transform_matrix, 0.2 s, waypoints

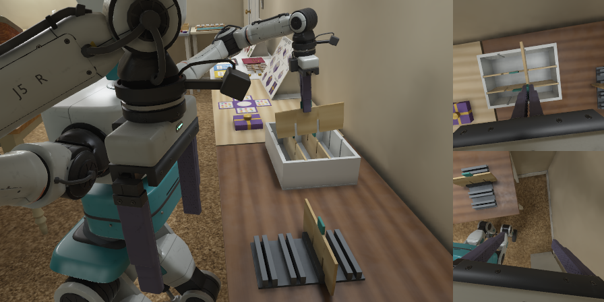R 307 -372 306, 0 0 -100, 0 -100 0, 128. L 451 372 218, 9 3 -100, 29 -96 0, 5. Base. Camera 460 -678 592, -23 86 -45, 97 23 -5
right matrix: 1.000 0.000 0.000 0.307 0.000 -1.000 0.000 -0.372 0.000 0.000 -1.000 0.306; gripper: 0.128
left matrix: 0.953 0.291 0.085 0.451 0.289 -0.957 0.031 0.372 0.090 -0.005 -0.996 0.218; gripper: 0.005
base: 0.000 0.000 0.000

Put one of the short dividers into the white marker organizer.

left matrix: 0.953 0.291 0.091 0.452 0.290 -0.957 0.024 0.372 0.094 0.003 -0.996 0.209; gripper: 0.000
